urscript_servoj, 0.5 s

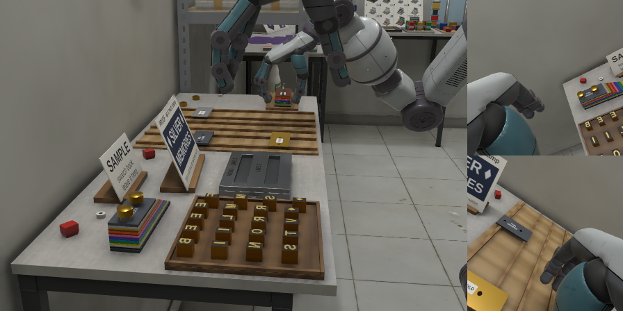R joints 44 30 -12 132 24 -102 28, 621 -224 102, 1 0 -100, 100 1 1, 51, tips 21 22 153, 30 94 154, 5 94 154. L joints 61 95 -23 127 72 -71 50, 580 468 291, 0 0 -100, -98 -20 0, 119, tips 22 14 152, 30 -130 154, 6 -130 154. Torso joints 441. Base. Camera 545 1114 415, 14 -93 -34, -99 -15 0
servoj([0.7738, 0.5223, -0.2089, 2.2973, 0.4122, -1.7792, 0.4884]) # right
rq_move(146) # right
set_thumb([0.021, 0.022, 0.153]) # right
set_index([0.030, 0.094, 0.154]) # right
set_middle([0.005, 0.094, 0.154]) # right
servoj([1.0594, 1.6586, -0.4094, 2.2155, 1.2617, -1.2335, 0.8697]) # left
rq_move(0) # left
set_thumb([0.022, 0.014, 0.152]) # left
set_index([0.030, -0.130, 0.154]) # left
set_middle([0.006, -0.130, 0.154]) # left
set_torso([0.441])
set_base([0.000, 0.000, 0.0000])

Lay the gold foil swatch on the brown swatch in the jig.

servoj([0.7641, 0.4037, -0.4069, 2.2730, 0.2027, -1.7507, 0.5750]) # right
rq_move(145) # right
set_thumb([0.021, 0.023, 0.153]) # right
servoj([1.0596, 1.6598, -0.4106, 2.2156, 1.2626, -1.2302, 0.8705]) # left
